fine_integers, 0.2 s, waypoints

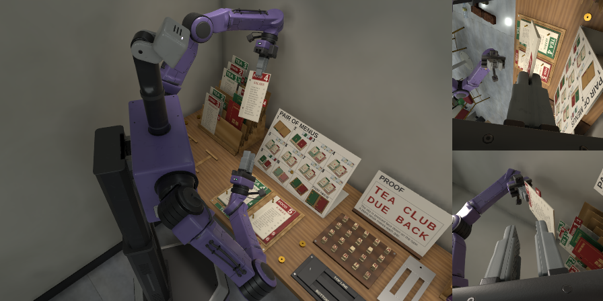R 360 45 280, 44 73 52, 63 15 -76, 22. L 484 329 449, -37 -48 -80, 77 31 -55, 2. Base. Camera 67 -757 1177, 17 68 -72, 97 -24 0
36033,4519,28001,-10682,362,-9310,2193,48389,32902,44938,-15120,-24856,9731,191,0,0,0

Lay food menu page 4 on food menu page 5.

35983,4556,28018,-10681,361,-9311,2193,45777,27697,41336,-14131,-24151,13061,3,-1,-4,-2
